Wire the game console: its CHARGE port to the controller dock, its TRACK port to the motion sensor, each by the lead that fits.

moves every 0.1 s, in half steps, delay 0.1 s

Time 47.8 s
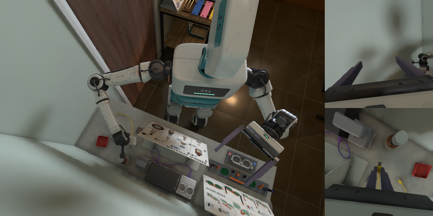C572 R444768275500600500402500519014e414683339 L554650244421507440441512580128e643711286

R589544467500526500500e529522424
R581540469498520500500
R570536475498516500500
R544532478500510498500
R521528481500506498500
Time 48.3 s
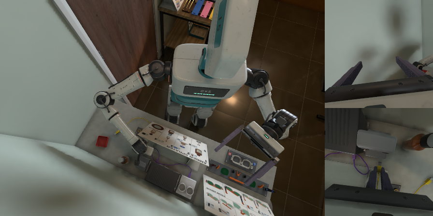C572 R466778266499600500408499539014e422690322 L554650244421507440441512580128e643711286

R506516491
hold
R500500500
hold
hold
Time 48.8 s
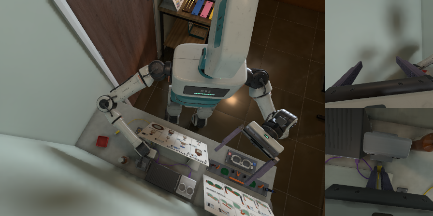C572 R467781264500600500409500541014e422691321 L554650244420507440441512580128e643711286

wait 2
R496500493500502500500
R495500487
R495498485500502500500
R495498485
R493500485
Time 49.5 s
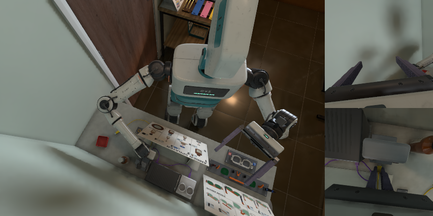C572 R466781262500600500409500542014e423691319 L554650244420507440441512580128e643711286

R493500485
R492500481496500501500
R492500479
R489500476495500503500
R488500472493500504500
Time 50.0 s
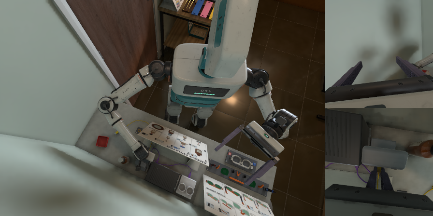C572 R465781260500600501409500542014e424691318 L554649245420507440441512580128e643711286

R491500477
hold
hold
R496500491496502501500
R500500502498502498500
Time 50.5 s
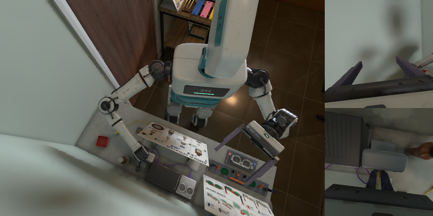C572 R465781259500600500409499541014e424691318 L554650245420507440441512580128e643711286

R501500504
R501500504500500500500
hold
hold
R501500504500500500520
hold
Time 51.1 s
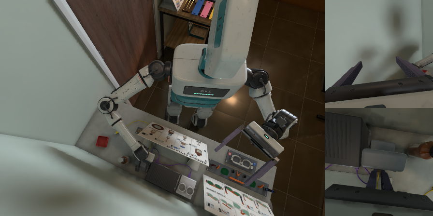C572 R465781259500600500409500542014e424691319 L554650244420507440441512580128e643711286

hold
hold
hold
R500500500
hold
hold
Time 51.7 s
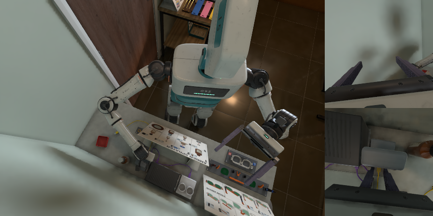C572 R465781260500600500409500542034e424691319 L554650244420507440441512580128e643711286

R497466503
R486438511500504500500
R458450535500514500500
R433482561502522500500
R414500569502526500500
